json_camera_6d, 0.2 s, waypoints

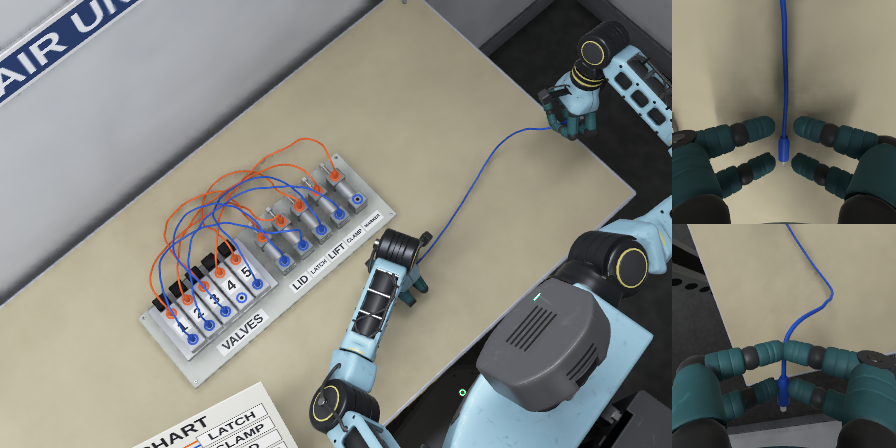R 433 -187 1647, -13 56 82, -39 -79 47, 0, tips 19 -6 108, 19 6 108, -19 11 108, -19 -12 108. L 125 118 1741, 6 32 95, 70 67 -27, 13, tips 19 15 109, 19 -14 109, -19 -15 109, -19 14 109. Base. Camera 1703, -4 -33 -94
{"right": {"position": [0.433, -0.187, 1.647], "rotation": [-0.910, 0.261, -0.322, -0.393, -0.789, 0.472], "gripper": 0.000, "thumb": [0.019, -0.006, 0.108], "index": [0.019, 0.006, 0.108], "middle": [-0.019, 0.011, 0.108], "ring": [-0.019, -0.012, 0.108]}, "left": {"position": [0.125, 0.118, 1.741], "rotation": [0.714, -0.676, 0.183, 0.698, 0.665, -0.265], "gripper": 0.013, "thumb": [0.019, 0.015, 0.109], "index": [0.019, -0.014, 0.109], "middle": [-0.019, -0.015, 0.109], "ring": [-0.019, 0.014, 0.109]}, "base": [0.000, 0.000, 0.000]}

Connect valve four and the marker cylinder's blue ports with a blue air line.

{"right": {"position": [0.434, -0.187, 1.646], "rotation": [-0.915, 0.246, -0.319, -0.380, -0.792, 0.478], "gripper": 0.000, "thumb": [0.019, -0.004, 0.107], "index": [0.019, 0.002, 0.106], "middle": [-0.019, 0.007, 0.106], "ring": [-0.019, -0.008, 0.106]}, "left": {"position": [0.128, 0.120, 1.753], "rotation": [0.714, -0.676, 0.182, 0.698, 0.666, -0.265], "gripper": 0.013, "thumb": [0.019, 0.015, 0.109], "index": [0.019, -0.015, 0.109], "middle": [-0.019, -0.015, 0.109], "ring": [-0.019, 0.015, 0.109]}, "base": [0.000, 0.000, 0.000]}
